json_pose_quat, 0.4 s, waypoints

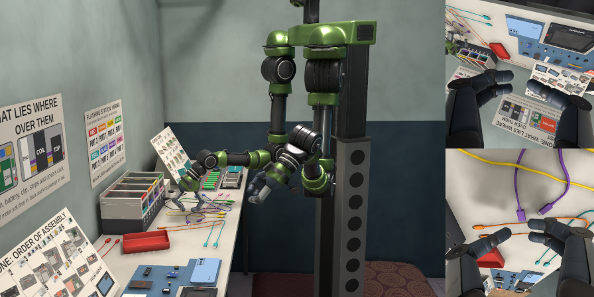R 524 -114 50, 12 20 -97, -99 9 -10, 24, tips 0 -21 129, 12 20 131, -12 20 131. L 422 451 292, 57 -46 -68, 40 88 -26, 20, tips 0 19 129, 12 -17 130, -12 -17 130. Base. Camera 791 1661 735, -23 -95 -23, -97 24 -3
{"right": {"position": [0.524, -0.114, 0.050], "rotation": [0.112, -0.674, 0.730, 0.032], "gripper": 0.024, "thumb": [0.000, -0.021, 0.129], "index": [0.012, 0.020, 0.131], "middle": [-0.012, 0.020, 0.131]}, "left": {"position": [0.422, 0.451, 0.292], "rotation": [0.345, 0.145, 0.905, -0.201], "gripper": 0.020, "thumb": [0.000, 0.019, 0.129], "index": [0.012, -0.017, 0.130], "middle": [-0.012, -0.017, 0.130]}, "base": [0.000, 0.000, 0.000]}

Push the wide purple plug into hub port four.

{"right": {"position": [0.526, -0.112, 0.033], "rotation": [0.110, -0.675, 0.729, 0.032], "thumb": [0.000, -0.022, 0.129]}, "base": [0.000, 0.000, 0.001]}
